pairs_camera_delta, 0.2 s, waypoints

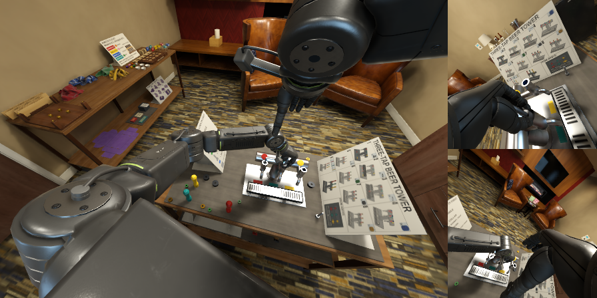R 126 -67 322, 0 64 77, 49 -67 56, 81, tips 13 -10 103, 18 89 104, 3 90 105, -11 90 102, -24 88 86. L 272 68 662, 2 66 75, -99 11 -7, 10, tips 12 -26 105, 20 -48 106, 4 -49 106, -8 -36 47, -18 -35 43. Base. Camera 774, 0 -64 -77

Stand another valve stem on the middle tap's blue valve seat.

R: position x=+0 y=+0 z=+0 rotation rx=+0.0 ry=+0.1 rz=+0.0 | L: position x=+0 y=+0 z=+0 grip=+2 thumb thumb_x=+0 thumb_y=+0 thumb_z=+0 index index_x=-1 index_y=-2 index_z=+0 middle middle_x=+0 middle_y=-1 middle_z=+0 ring ring_x=+0 ring_y=+1 ring_z=+1 little little_x=+0 little_y=+0 little_z=+0 | base forward=+0 left=+0 turn_left=+0.0
